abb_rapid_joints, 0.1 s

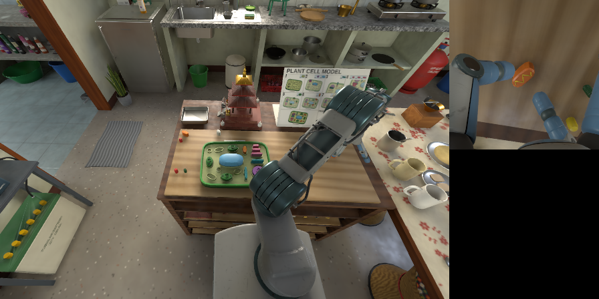R joints -7 59 47 74 0 59 -18, 520 -359 62, 0 0 -100, 83 -56 0, 39, tips 0 -29 157, 124 0 138, 0 29 158, -124 0 138. Torso joints 538. Base. Camera 14 163 741, 60 0 -80, 0 -100 0
MoveAbsJ [-7.3,59.5,47.2,74.1,0.0,58.5,-18.1], vmax, fine, tool0;
g_MoveTo 39.0;
Set_thumb [0.0,-28.7,157.4];
Set_index [123.7,0.0,138.5];
Set_middle [0.0,29.3,157.6];
Set_ring [-123.7,0.0,138.4];
Set_torso [537.7];
Set_base [0.0,0.0,0.0];

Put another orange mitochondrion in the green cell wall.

MoveAbsJ [-7.3,59.6,49.0,74.8,0.0,56.0,-18.2], vmax, fine, tool0;
g_MoveTo 30.6;
Set_thumb [0.0,-23.8,157.4];
Set_index [123.9,0.0,138.7];
Set_middle [0.0,24.4,157.6];
Set_ring [-123.9,0.0,138.1];
